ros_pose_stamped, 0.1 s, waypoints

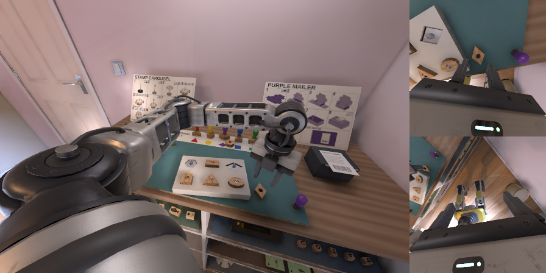R 301 -160 394, 0 0 -100, 0 -100 0, 110. L 415 155 92, 0 0 -100, 17 -99 0, 42. Base. Head 50 35. Camera 97 67 440, 53 63 -57, 76 -64 0
right_pose: {position: {x: 0.3013, y: -0.1602, z: 0.3937}, orientation: {x: -1.000, y: 0.000, z: 0.000, w: 0.000}}
right_gripper: {position: 0.1100}
left_pose: {position: {x: 0.4151, y: 0.1554, z: 0.0919}, orientation: {x: -0.996, y: -0.084, z: -0.001, w: 0.002}}
left_gripper: {position: 0.0422}
base: {forward: 0.0000, left: 0.0000, turn_left: 0.000}
head: {pan: 0.871, tilt: 0.611}

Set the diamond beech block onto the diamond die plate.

right_pose: {position: {x: 0.3013, y: -0.1603, z: 0.3930}, orientation: {x: -1.000, y: 0.000, z: 0.000, w: 0.000}}
left_pose: {position: {x: 0.4154, y: 0.1552, z: 0.0879}, orientation: {x: -0.996, y: -0.085, z: 0.000, w: 0.002}}
base: {forward: -0.0006, left: 0.0000, turn_left: 0.000}
